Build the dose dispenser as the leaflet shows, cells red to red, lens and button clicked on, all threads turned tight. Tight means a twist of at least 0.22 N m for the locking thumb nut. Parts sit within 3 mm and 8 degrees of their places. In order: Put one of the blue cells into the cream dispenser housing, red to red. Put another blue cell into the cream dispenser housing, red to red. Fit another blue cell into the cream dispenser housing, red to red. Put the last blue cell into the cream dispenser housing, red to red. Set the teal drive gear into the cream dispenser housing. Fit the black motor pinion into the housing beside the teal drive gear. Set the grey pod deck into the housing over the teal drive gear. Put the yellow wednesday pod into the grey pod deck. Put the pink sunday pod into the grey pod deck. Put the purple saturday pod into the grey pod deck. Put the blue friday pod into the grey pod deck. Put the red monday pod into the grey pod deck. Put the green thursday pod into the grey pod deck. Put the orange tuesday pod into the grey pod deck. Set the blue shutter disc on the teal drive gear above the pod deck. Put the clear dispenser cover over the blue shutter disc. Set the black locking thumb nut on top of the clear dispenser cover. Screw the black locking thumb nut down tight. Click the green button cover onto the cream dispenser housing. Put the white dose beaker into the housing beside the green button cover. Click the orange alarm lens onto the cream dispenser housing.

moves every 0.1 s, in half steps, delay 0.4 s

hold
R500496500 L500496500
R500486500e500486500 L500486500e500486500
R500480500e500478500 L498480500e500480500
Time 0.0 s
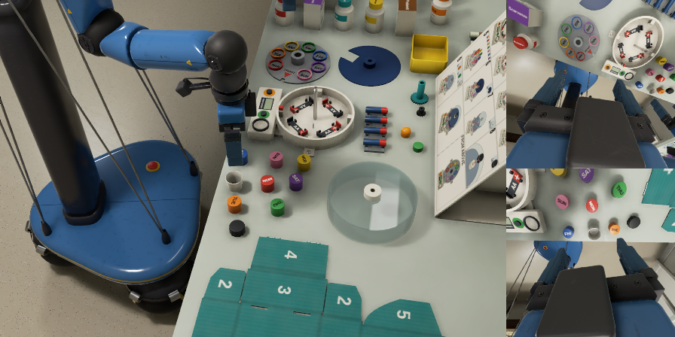C548 R477750487500600500502500400094e412709530 L506721572500600500501500400094e443687615

R500486500e500484500 L498486500e498486500
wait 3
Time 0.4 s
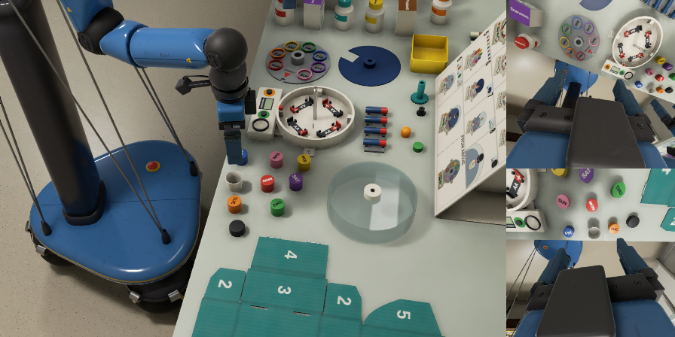C548 R477747487500600500502500400094e412707530 L506719571500600500501500400094e443684615

hold
B501500499
B505499495
B509497489
B514496484
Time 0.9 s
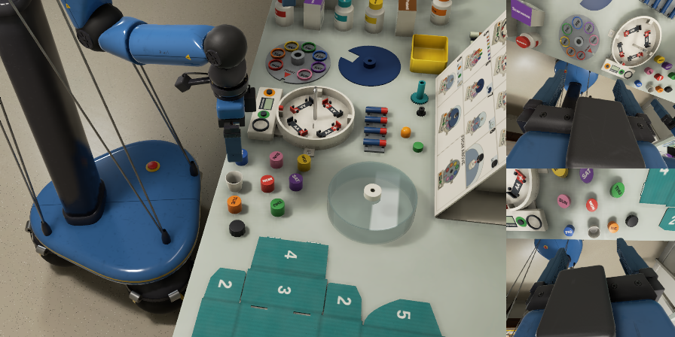C548 R477747487500600500502500400094e412706530 L506718572500600500501500400094e443684615

B518495479
B522493475
B525492471
B528492467
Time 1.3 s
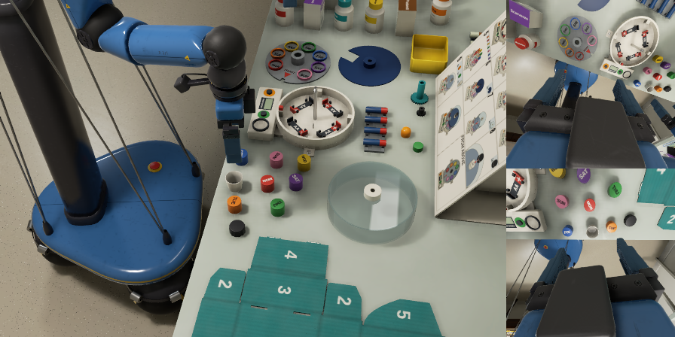C548 R476746484500600500499500400094e414706528 L508718568500600500499500400094e448684611

B529491464
B531490462
B533489461
B534489460
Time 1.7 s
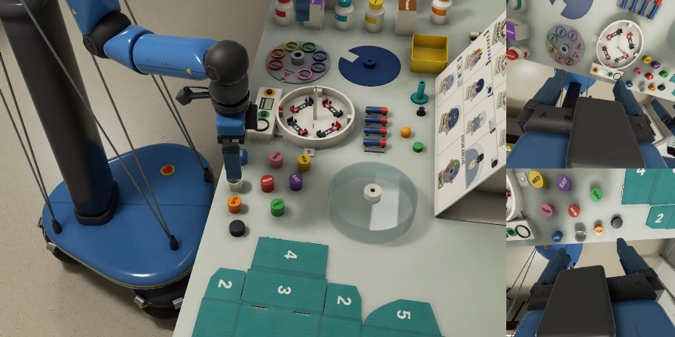C548 R478747473500600500491500400094e418706521 L516718554500600500491500400094e460684601

B534489460
B534490460
B533490461
B531490463
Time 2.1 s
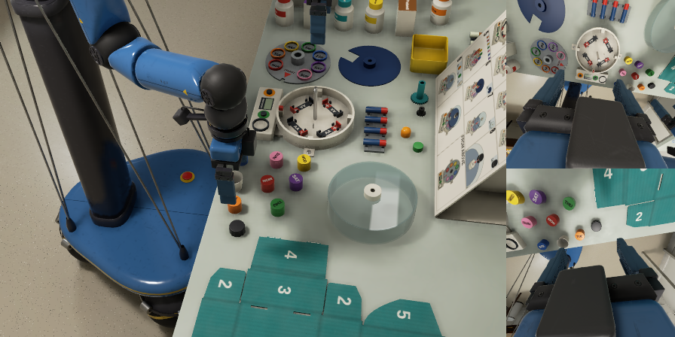C548 R476747456500600500479500402094e423706511 L524718532500600500479500402094e474684586

B528491466
B525492469
B523493473
B520494477
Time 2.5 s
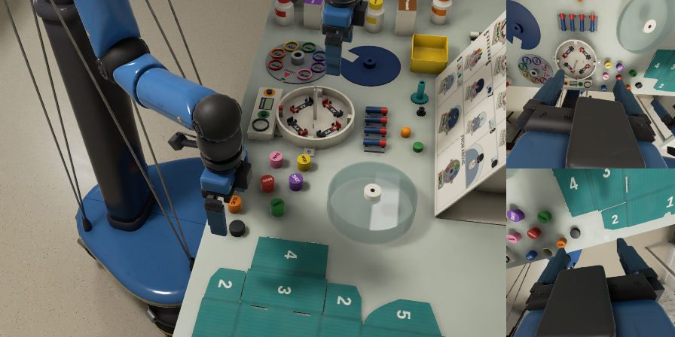C548 R474747439500600500467500406094e428706501 L530718509500600500467500406094e487684569

B516496481
B511497486
B507498492
hold
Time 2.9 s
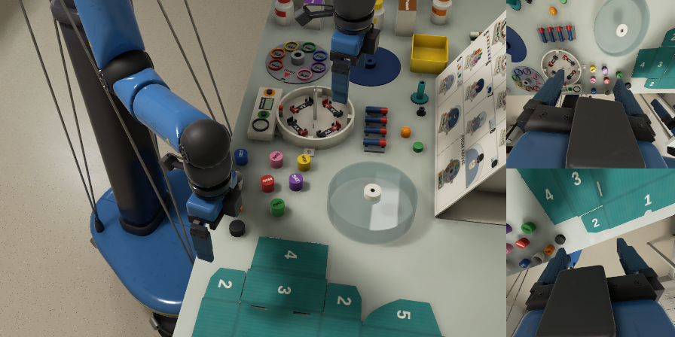C548 R470747427500600500459500409094e430706493 L532718491500600500459500409094e495684556

hold
hold
hold
hold
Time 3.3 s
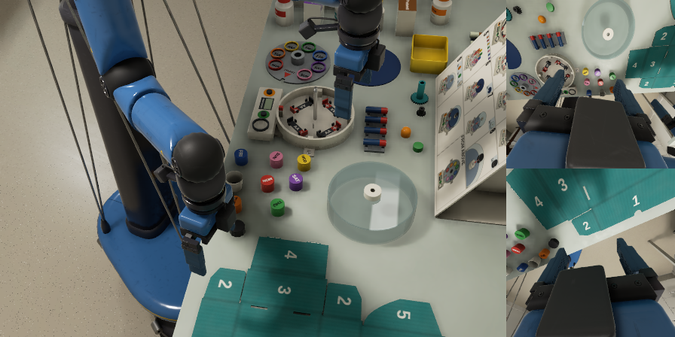C548 R468747422500600500455500411094e430706491 L533719484500600500455500411094e497684551

hold
L511518514500496500500
L519536530500492500460
L527550545500490500460
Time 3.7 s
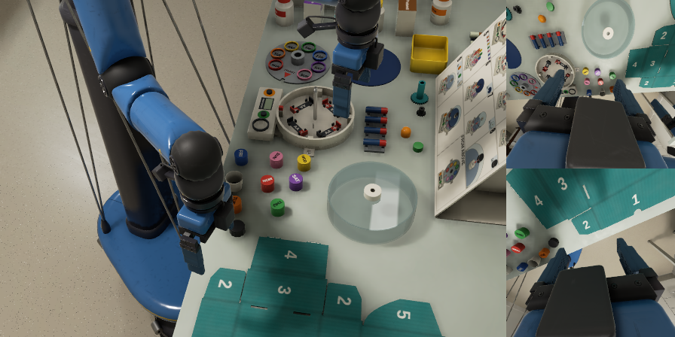C548 R468747423500600500455500410094e430706491 L533718485500600500455500411094e497684552

L535558551500488500460
L538564555500486500500
L538566555500486500460
L537568553500486500463
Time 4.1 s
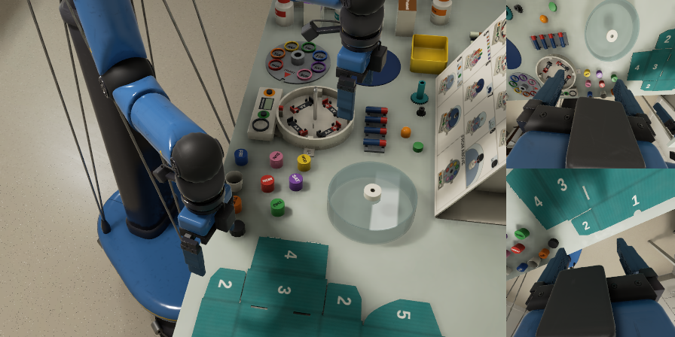C548 R468747423500600500455500410094e430706491 L536724489500600500459500409094e497688556

L535570551500486498500
L529576545500488498500
L522580534500488500500
L513576522500488500500
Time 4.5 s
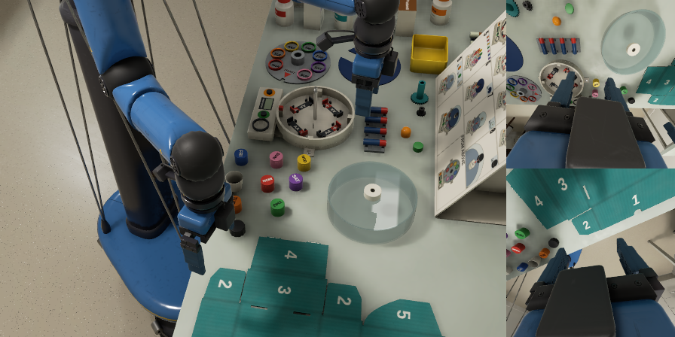C548 R468747423500600500455500410094e430706491 L544738501499600500469500405044e498693566

L507570511500490498500
L501558504500492498500
L500542500500494500500
L500522498
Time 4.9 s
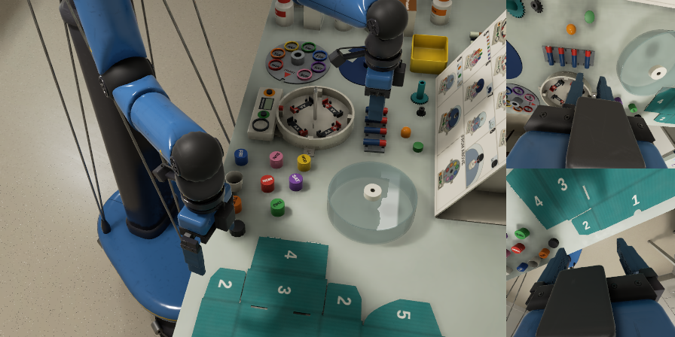C548 R468747423500600500455500410094e430706491 L550756510499600500478500402028e498696571

hold
hold
hold
hold
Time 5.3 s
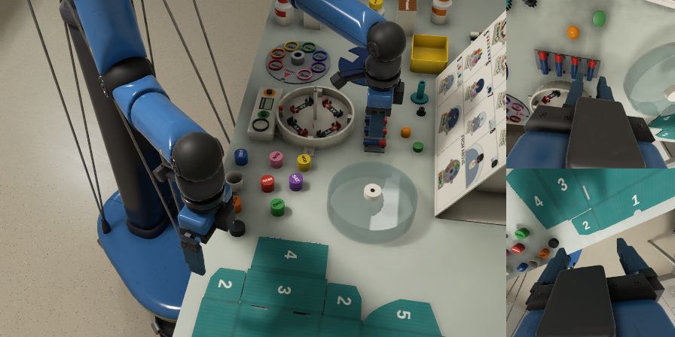C548 R468747423500600500455500410094e430706491 L551768511500600500484500401028e499695570

hold
L500520502
L500540502500498500500
L500542502
L500536500
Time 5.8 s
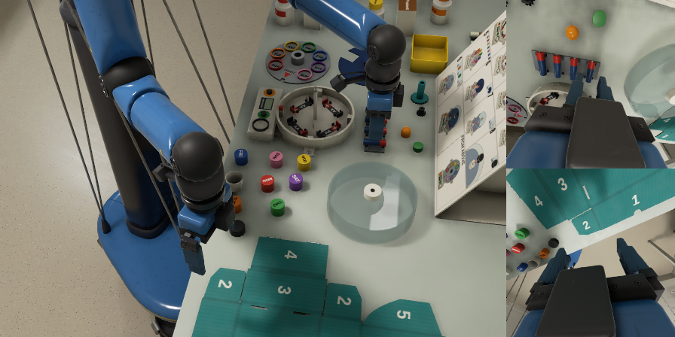C548 R468747423500600500455500410094e430706491 L551768510500600500484500401028e499695570

L500520500
hold
hold
L500500500500500500481
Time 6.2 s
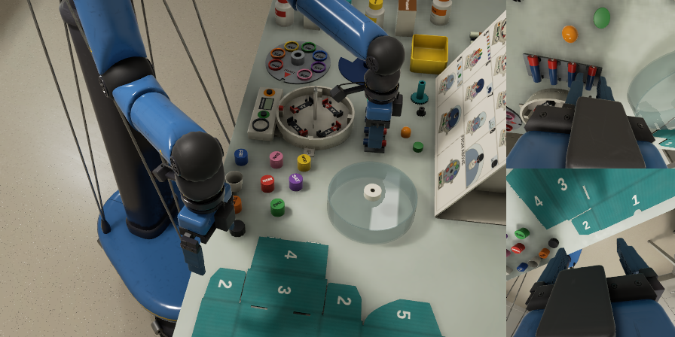C548 R468747423500600500455500410094e430706491 L551777511500600500485500401028e501693568

L500500500
hold
hold
hold
hold
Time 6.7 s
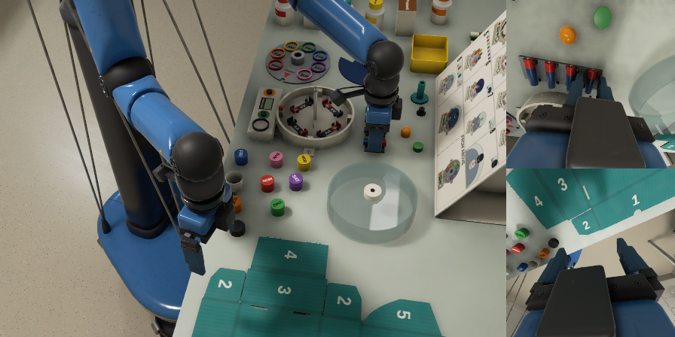C548 R468747423500600500455500410094e430706491 L551777511500600500485500401028e501693568

hold
L500500500500500500495
L500500500500500500504
hold
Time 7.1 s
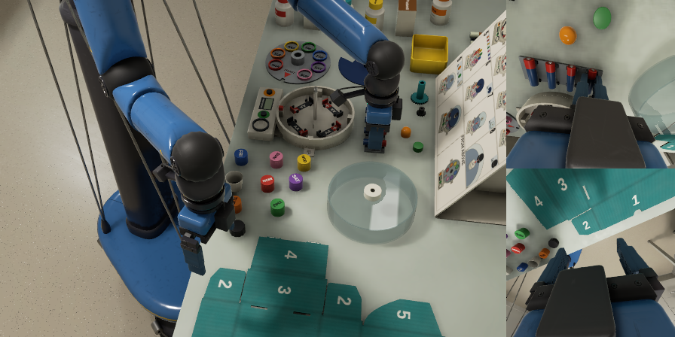C548 R468747423500600500455500410094e430706491 L551777511500600500485500401013e501693568

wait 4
L500474500
L500446500500502500500
L500426500501510498500
L497414503501520498500
L485412506501526498500
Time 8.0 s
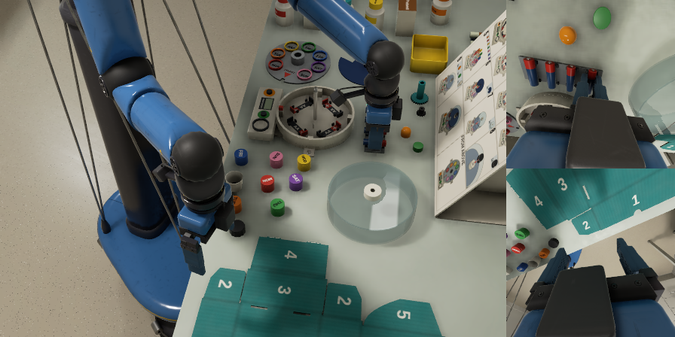C548 R468747423500600500455500410094e430706491 L551775510500600500485500401013e501694568

L468420512503530497500
L443442520505530497500
L422468527506530499500
L410488529504532499500
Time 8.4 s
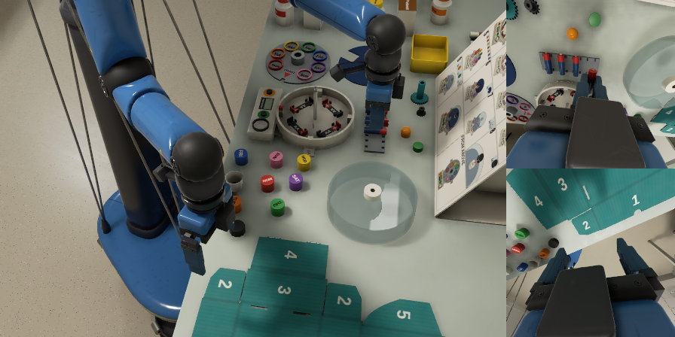C548 R468747423500600500455500410094e430706491 L549757511502600500472501404013e497697572

L408498530504532499500
L409504532504530499500
L410508529504530499500
L418528527506530499500
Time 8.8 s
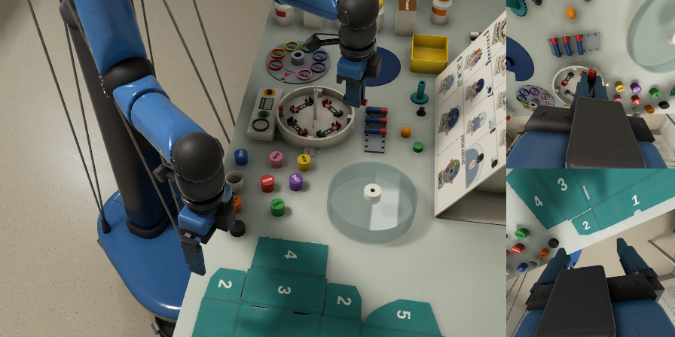C548 R468747423500600500455500410094e430706491 L534748516504600502450504414013e486703580

L433548522506530499500
L460562513504528499500
L485566506502524500500
L497558503502518500500
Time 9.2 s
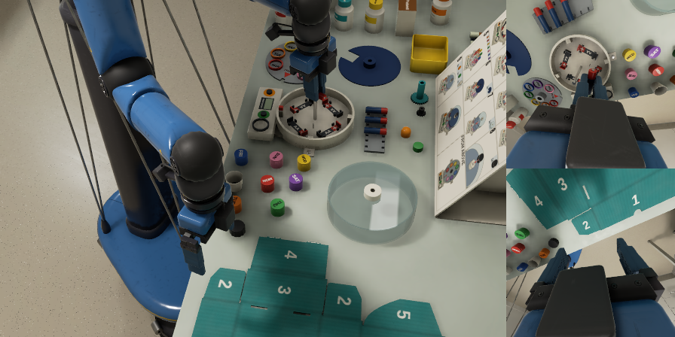C548 R468747423500600500455500410094e430706491 L514751523507600505431508428013e475707590

L500544500502512500500
L500524500500506500500
L500506500
hold
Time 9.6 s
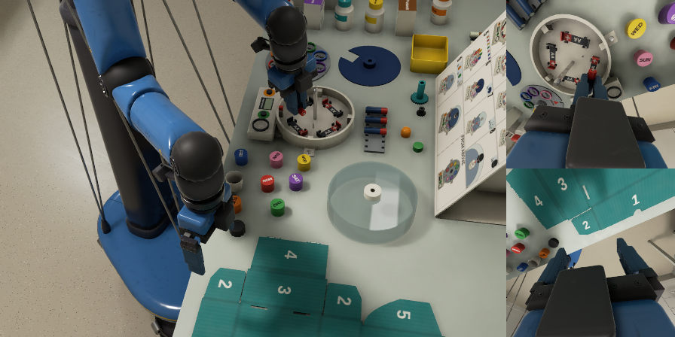C548 R468747423500600500455500410094e430706491 L509765525508599506419510442013e472708595

hold
hold
L500512500
L502522500
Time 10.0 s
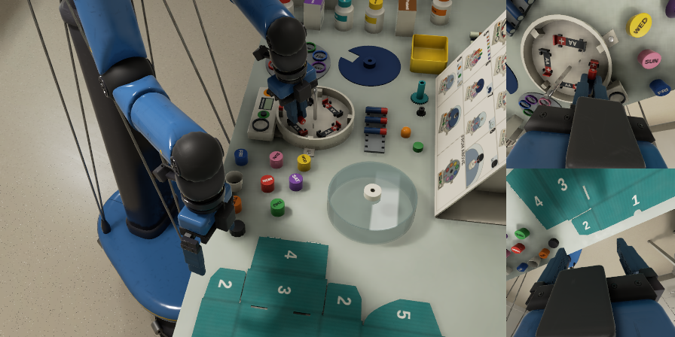C548 R468747423500600500455500410094e430706491 L509768524509599506418510444013e472708595

L502520500
L500512500
L500508500
L500508500
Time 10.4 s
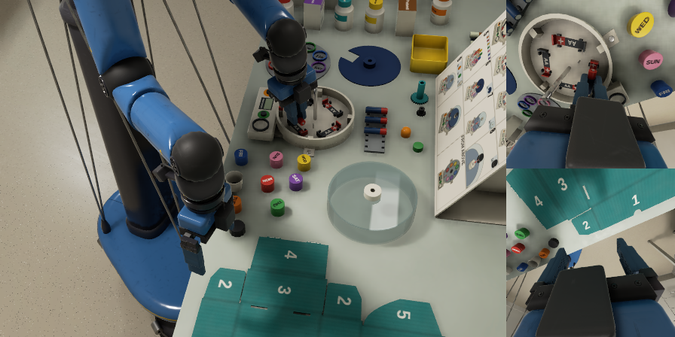C548 R468747423500600500455500410094e430706491 L509771525509599506418510444013e473708595

L500510500
L500510500
L500508500
L500508500
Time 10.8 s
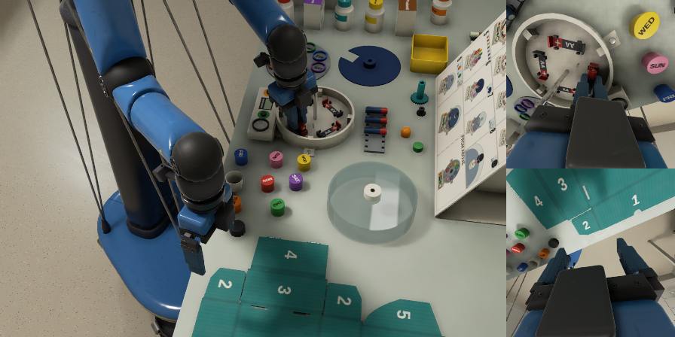C548 R468747423500600500455500410094e430706491 L509774525509599506418510444013e473708594

L500506500
L500504500
hold
hold
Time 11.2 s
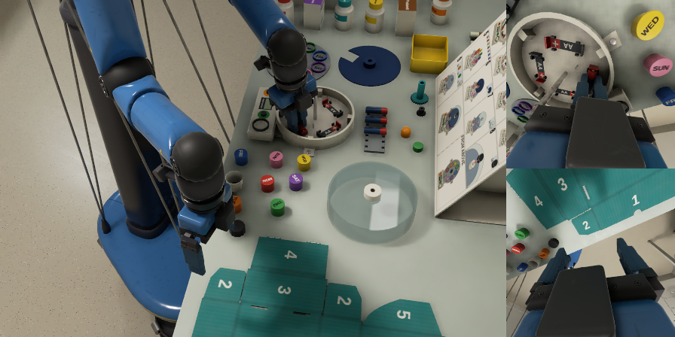C548 R468747423500600500455500410094e430706491 L509776524509599506418510444013e473708594

L500500500500500500512
hold
hold
hold
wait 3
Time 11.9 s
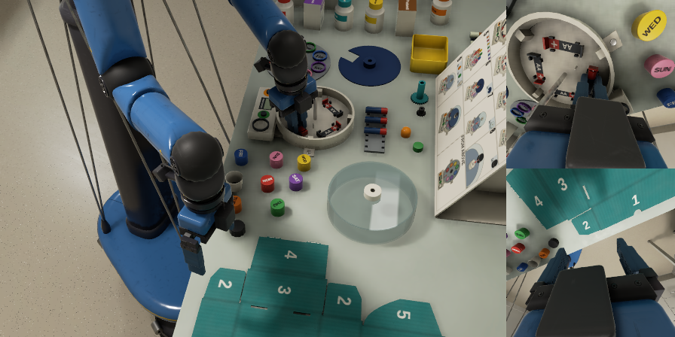C548 R468747423500600500455500410094e430706491 L509776524508599506418510444013e473708594

hold
L498470500
L498438500500498500497
L502416500498486500500
L509406502496472501500
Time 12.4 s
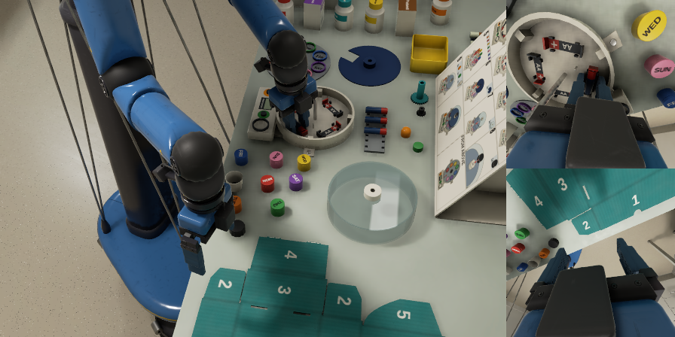C548 R468747423500600500455500410094e430706491 L509776524509599506418510444025e473708594

L535414510497466503500
L564432518497466503500
L587462521497466503500
L598488524497466503500
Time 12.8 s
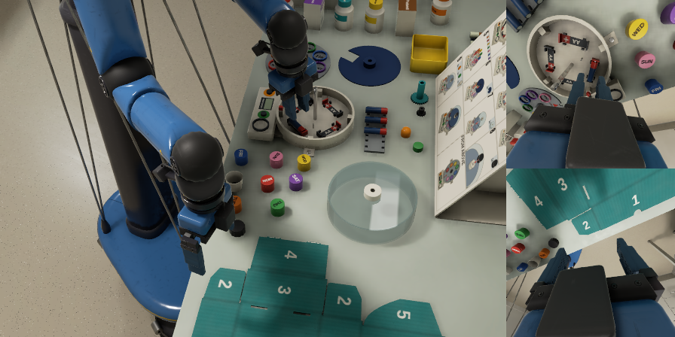C548 R468747423500600500455500410094e430706491 L510759525508600505424509435025e473708595

L605498527496466501500
L603502527496466501500
L599512526499466502500
L592526524499468502500
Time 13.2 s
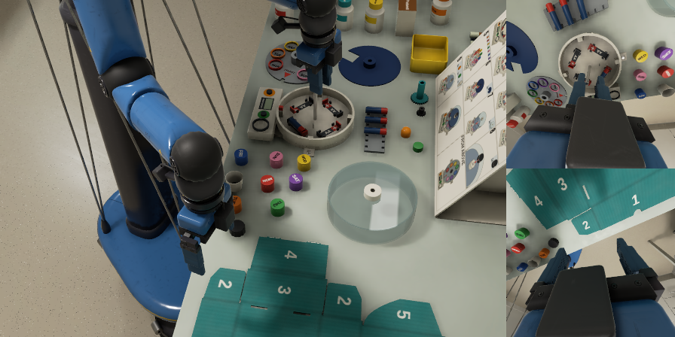C548 R468747423500600500455500410094e430706491 L527750529504600503444505418022e479707591

L565550515496470501500
L535570508498472500500
L513568503498478500500
L502552501498484500500
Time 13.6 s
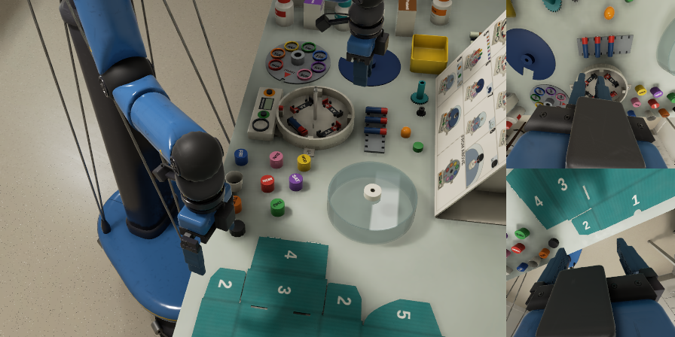C548 R468747423500600500455500410094e430706491 L550753535501600502467502406022e490704587

L498528500
L498508499
hold
hold
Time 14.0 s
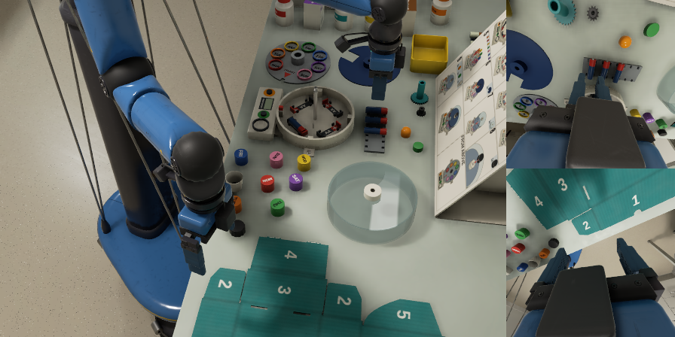C548 R468747423500600500455500410094e430706491 L555767536500600500484500401022e493703586

L500520498
L500542498
L500544498
L500534500
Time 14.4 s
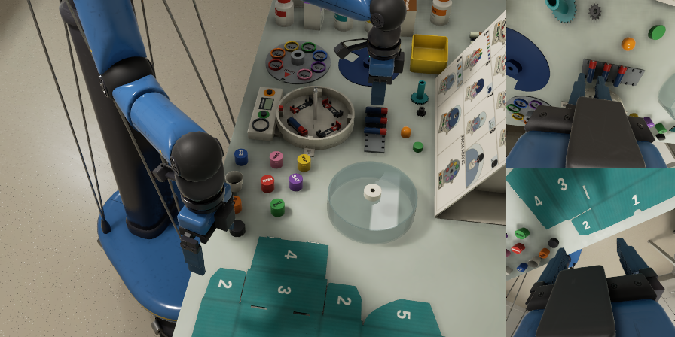C548 R468747423500600500455500410094e430706491 L554768536500600500484500401022e492703586

L500520500
hold
L500500500500500500487
hold
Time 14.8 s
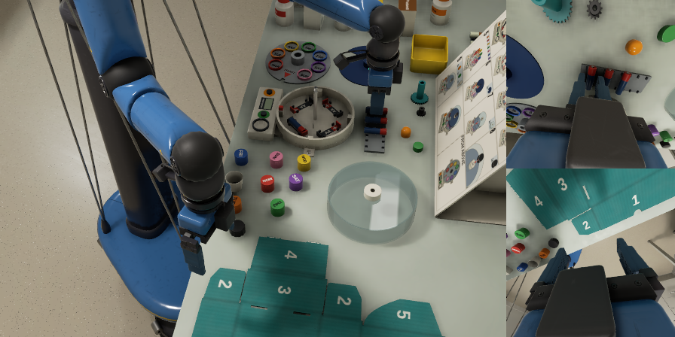C548 R468747423500600500455500410094e430706491 L554776536500600500484500401022e494702585

hold
hold
hold
hold
hold
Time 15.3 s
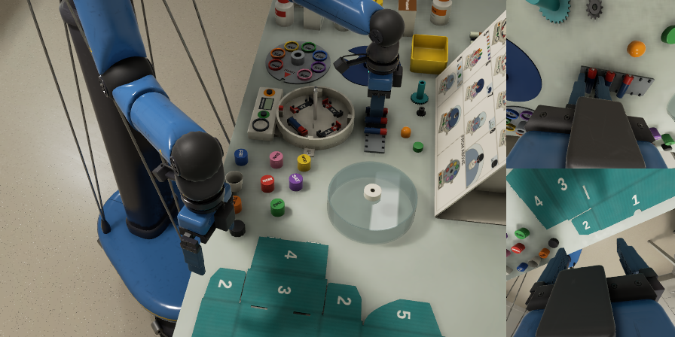C548 R468747423500600500455500410094e430706491 L554777536500600500484500401022e494702585

L498500500500500500496
L498500500500500500504
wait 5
L500476500
L500450500500498500500
L500428500502488500500
L498416500502480501500
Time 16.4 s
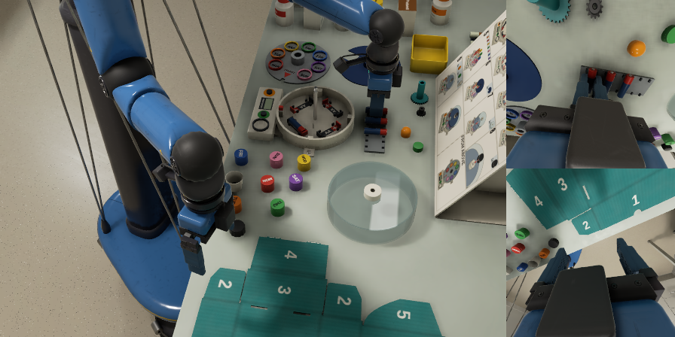C548 R468747423500600500455500410094e430706491 L554777536500600500484500401013e494702585

L488414494503474503500
L474420488505468503500
L451442475506466501500
L430466463504468501500
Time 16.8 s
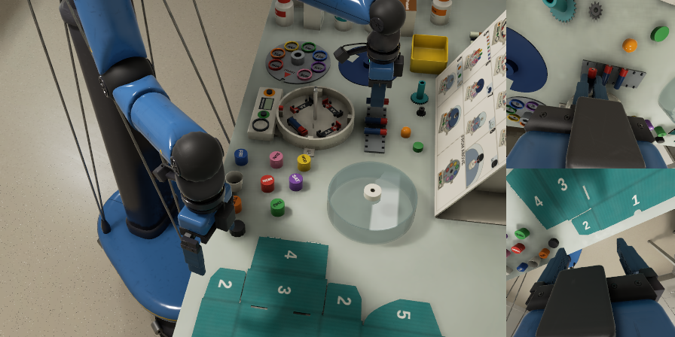C548 R468747423500600500455500410094e430706491 L554765536500600501490501400013e492703586

L421486459505468503500
L421502459505466503500
L427526462504468501500
L441548469504468501500
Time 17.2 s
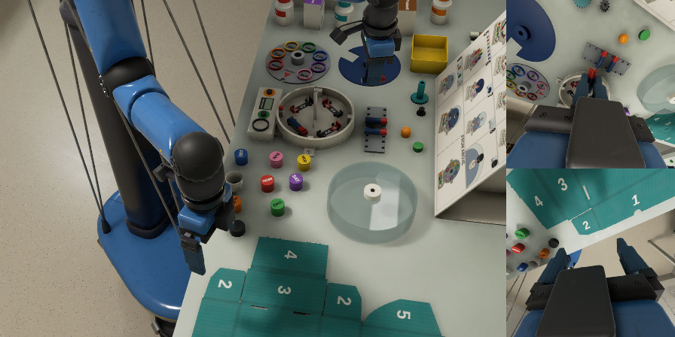C548 R468747423500600500455500410094e430706491 L546750531499600504514504401013e489703584

L463562482504470501500
L484566493502474501500
L496556499502480500500
L500542500502486500500
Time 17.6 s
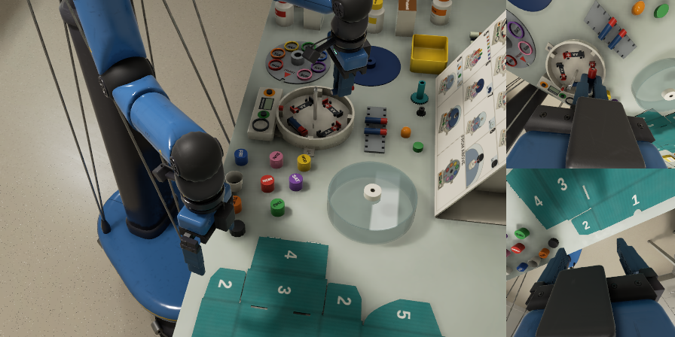C548 R468747423500600500455500410094e430706491 L529753523496600507538508408013e484704583

L500522500
hold
L500500502
hold
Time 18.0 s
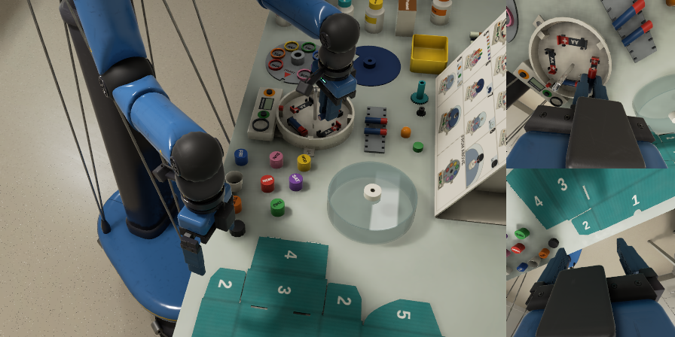C548 R468747423500600500455500410094e430706491 L526766521494599509554511417013e484704582

hold
hold
L500510498
L500522498
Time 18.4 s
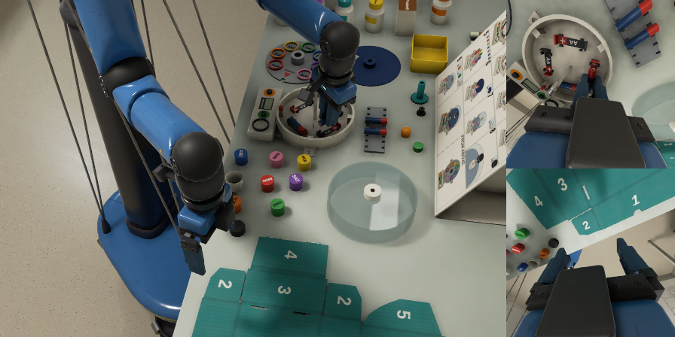C548 R468747423500600500455500410094e430706491 L526768521494599509555511417013e484704582

L500520500
L500512500
L500510500
L500508500
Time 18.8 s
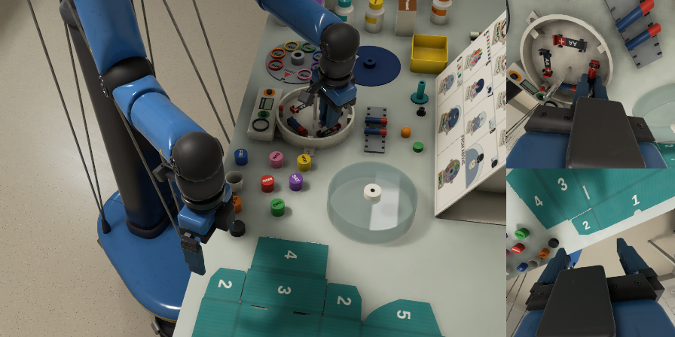C548 R468747423500600500455500410094e430706491 L526771521494599509555511417013e485704581

L500508500
L500508500
L500510500
L500510500
